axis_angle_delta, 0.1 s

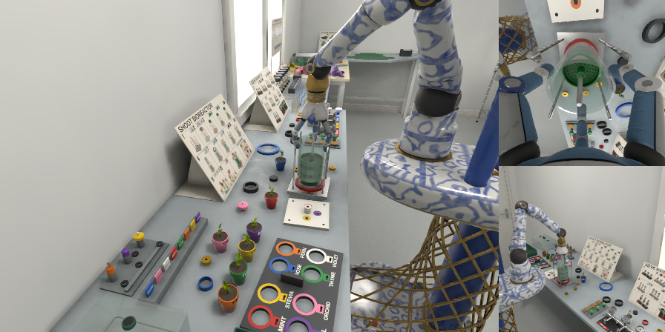R 394 78 180, -1 2 -100, 93 -36 -2, 89, tips 0 -54 147, 45 26 146, -45 26 147. Base. Camera 164 996 602, 40 -78 -48, -89 -45 -2

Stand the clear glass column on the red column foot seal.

position: -0.1 0.0 -1.6; rotation: 0.45 -0.89 0.01 0.2; gripper: 7.4; thumb: 0.0 1.7 -0.1; index: -2.2 -1.3 -0.4; middle: 2.3 -1.3 -0.4
base: 0.0 0.0 0.0
